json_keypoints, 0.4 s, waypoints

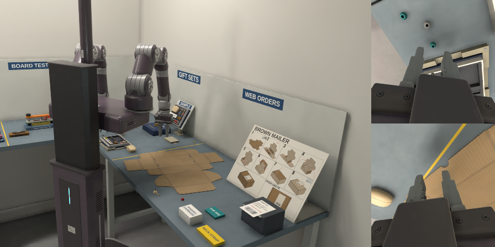R 430 -96 97, 0 -1 -100, 27 -96 1, 30. L 390 322 53, 0 0 -100, 50 -87 0, 32. Base. Camera -1155 -1071 742, 85 45 -29, 48 -88 4
{"right": {"points": [430.2, -94.5, 217.1, 423.1, -71.7, 96.9, 436.9, -119.9, 97.4]}, "left": {"points": [390.5, 322.8, 173.3, 403.4, 299.8, 53.4, 377.4, 344.9, 53.2]}, "base": [0.0, 0.0, 0.000]}

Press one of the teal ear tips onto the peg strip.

{"right": {"points": [423.3, -105.8, 219.8, 415.1, -81.5, 99.6, 430.3, -132.3, 100.0]}, "left": {"points": [391.8, 323.3, 154.7, 401.2, 306.3, 34.8, 382.2, 339.3, 34.7]}}
